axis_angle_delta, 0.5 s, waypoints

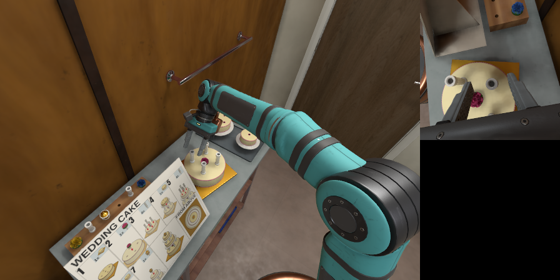R 702 -262 138, 0 50 -87, 100 0 0, 56. Camera 372 174 763, 35 -59 -72, -83 -56 6

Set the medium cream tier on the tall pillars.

position: -9.0 -18.6 1.9; rotation: 0.15 -0.97 0.17 21.7
